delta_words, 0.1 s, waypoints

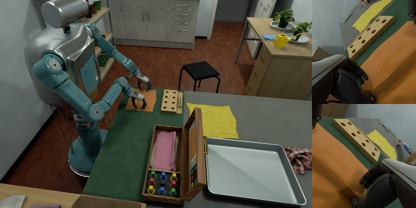R -115 903 1014, 0 100 -1, 99 0 -13, 35, tips 15 21 124, 21 72 126, 4 72 126. L -88 903 1210, 0 100 0, -99 0 13, 35, tips 15 -22 124, 21 -72 125, 4 -72 125. Base. Camera 927, 0 66 75, 100 0 0

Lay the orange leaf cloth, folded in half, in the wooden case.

R right 0 tipaway 0 open 1t500499500i500500500m500500500 L right 0 tipnear 1 open 1t500500500i500500500m500501500 B499500500
